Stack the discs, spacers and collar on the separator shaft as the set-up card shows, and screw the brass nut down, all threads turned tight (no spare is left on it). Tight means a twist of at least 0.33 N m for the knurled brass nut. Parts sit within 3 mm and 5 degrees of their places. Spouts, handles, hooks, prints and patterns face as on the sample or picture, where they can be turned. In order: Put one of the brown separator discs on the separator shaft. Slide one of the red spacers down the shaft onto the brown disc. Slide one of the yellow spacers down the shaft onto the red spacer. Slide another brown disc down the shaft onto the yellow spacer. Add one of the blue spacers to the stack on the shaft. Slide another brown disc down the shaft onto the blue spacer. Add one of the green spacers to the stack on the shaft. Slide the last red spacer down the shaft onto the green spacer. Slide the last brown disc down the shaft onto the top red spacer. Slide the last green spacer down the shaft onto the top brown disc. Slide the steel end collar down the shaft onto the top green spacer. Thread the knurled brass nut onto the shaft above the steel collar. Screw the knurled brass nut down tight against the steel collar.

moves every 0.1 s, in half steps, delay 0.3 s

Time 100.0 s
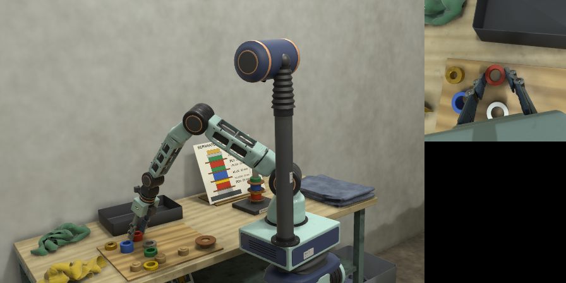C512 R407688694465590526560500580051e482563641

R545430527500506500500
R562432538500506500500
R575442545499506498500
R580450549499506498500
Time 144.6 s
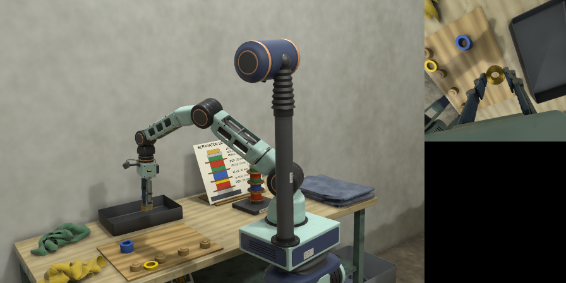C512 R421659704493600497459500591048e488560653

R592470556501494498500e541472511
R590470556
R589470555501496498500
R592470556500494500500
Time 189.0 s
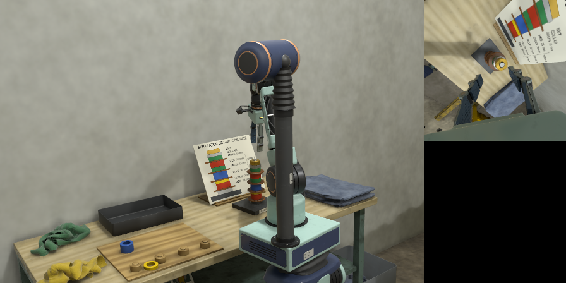C512 R541615765497596529475471592072e544534659

hold
hold
hold
hold
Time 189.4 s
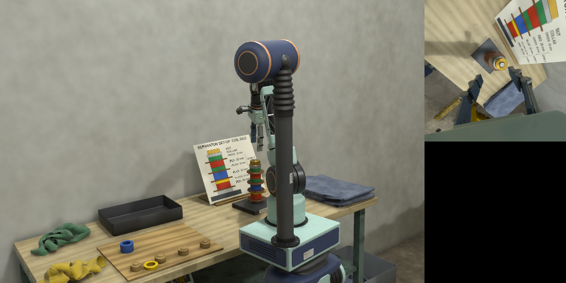C512 R541615765497596529475471592072e544533658

hold
hold
hold
hold
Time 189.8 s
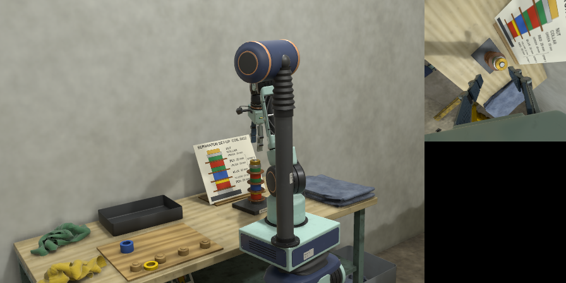C512 R541615765497596529475471592072e544533658

hold
hold
hold
hold
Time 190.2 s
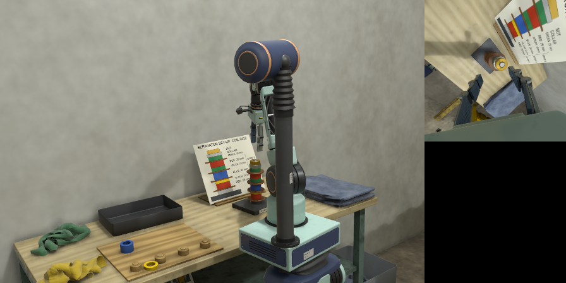C512 R541615765497596529475471592072e544533658

done
